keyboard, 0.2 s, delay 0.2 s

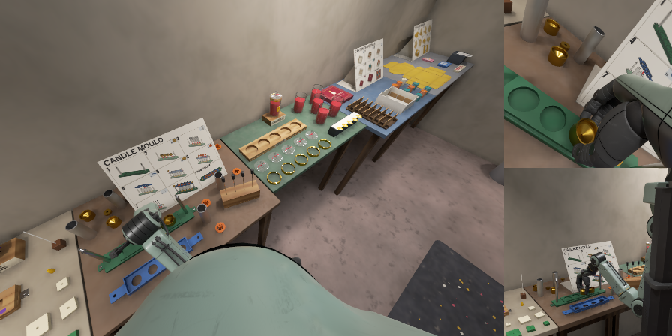R -386 709 266, 0 100 0, -61 0 79, 37, tips 19 27 149, 31 83 150, 8 84 150, -13 52 67. Base. Camera 749, 0 78 63, 100 0 0

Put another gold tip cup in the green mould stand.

> z9 thumb 0 -4 0 index 0 4 0 middle 0 4 0
